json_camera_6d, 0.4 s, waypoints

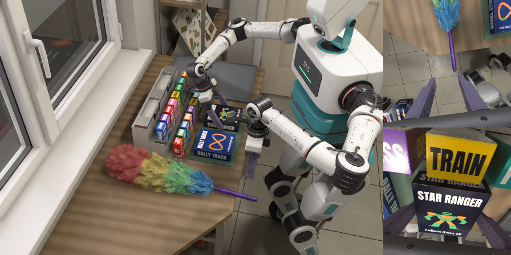R 139 -45 1872, 48 72 50, 25 -66 71, 122. L 199 134 1421, 0 74 68, 25 -65 71, 50. Base. Camera 1255, -1 -74 -67
{"right": {"position": [0.139, -0.045, 1.872], "rotation": [-0.841, 0.214, 0.497, 0.253, -0.657, 0.710], "gripper": 0.122}, "left": {"position": [0.199, 0.134, 1.421], "rotation": [-0.967, -0.168, 0.190, 0.253, -0.655, 0.712], "gripper": 0.050}, "base": [0.000, 0.000, 0.000]}

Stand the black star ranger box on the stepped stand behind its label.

{"right": {"position": [0.139, -0.045, 1.872], "rotation": [-0.841, 0.213, 0.497, 0.254, -0.657, 0.710], "gripper": 0.117}, "left": {"position": [0.198, 0.134, 1.421], "rotation": [-0.967, -0.168, 0.190, 0.253, -0.655, 0.712], "gripper": 0.050}, "base": [0.000, 0.000, 0.000]}
